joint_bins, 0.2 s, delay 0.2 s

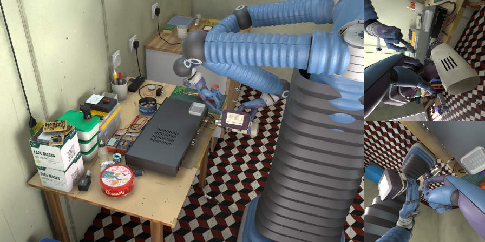R joints 70 24 -94 94 117 -100 81, 441 17 230, -100 5 -4, 3 -18 -98, 0, tips 35 90 107, 30 118 142, 5 31 67, -8 29 61. L joints 85 -1 -136 130 50 -115 134, 341 56 114, 9 57 -82, -99 0 -11, 35, tips 10 -15 146, 22 -70 142, 6 -62 142, -9 -69 137. Torso joints 472. Camera 235 1358 1071, 24 -78 -59, -95 -31 3

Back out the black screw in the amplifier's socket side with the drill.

128 128 128 128 128 128 128 77 120 77 148 125 125 129 128 153 171 128 129 132 128 128 128 128 128 128 128 44 128 128 128 128 128 128 128 128 128 128 128 128 128
